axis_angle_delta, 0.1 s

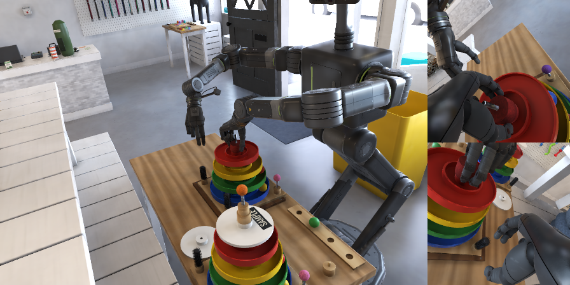R 480 -274 202, 0 0 -100, 40 92 0, 49, tips 15 15 124, 23 79 125, 6 79 125, -10 41 66, -21 39 60. L 400 -112 221, 0 0 -100, -15 99 0, 49, tips 15 -15 124, 23 -79 125, 6 -78 126, -10 -41 64, -22 -40 58. Base. Camera 890 880 845, -33 -82 -48, -90 42 -10

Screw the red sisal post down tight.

right position: 0.0 0.0 0.1; thumb: 0.0 0.0 0.0; index: 0.0 0.0 0.0; middle: 0.0 0.0 0.0; ring: 0.0 0.0 0.0; little: 0.0 0.0 0.0
left position: -0.1 -0.1 0.0; rotation: 0.01 0.00 1.00 17.6; gripper: 4.9; thumb: 0.0 0.0 0.0; index: 0.0 0.0 0.0; middle: 0.0 0.1 0.0; ring: 0.0 0.0 0.2; little: 0.1 0.0 0.1
base: 0.0 0.0 0.0
